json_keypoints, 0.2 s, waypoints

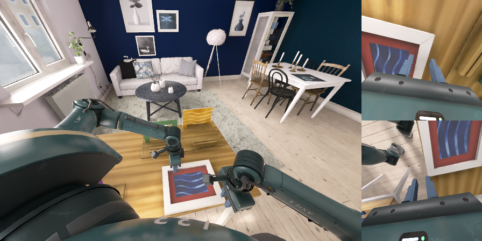R 323 13 111, 0 2 -100, 71 71 1, 21. L 359 268 34, -1 0 -100, 71 70 -1, 41. Base. Head 35 38. Camera 100 49 584, 65 45 -61, 57 -82 0
{"right": {"points": [323.9, 10.7, 231.2, 309.0, -1.5, 111.0, 337.7, 27.4, 111.4]}, "left": {"points": [360.3, 268.2, 153.9, 381.0, 289.3, 33.6, 337.6, 246.3, 34.1]}, "base": [0.0, 0.0, 0.000], "head": [0.609, 0.662]}

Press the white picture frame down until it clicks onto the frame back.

{"right": {"points": [324.6, -9.4, 256.4, 296.8, -34.4, 136.2, 350.6, 19.7, 136.7]}, "left": {"points": [360.2, 268.2, 148.6, 381.1, 289.3, 28.4, 337.6, 246.4, 28.9]}, "base": [-0.1, 0.0, 0.000]}
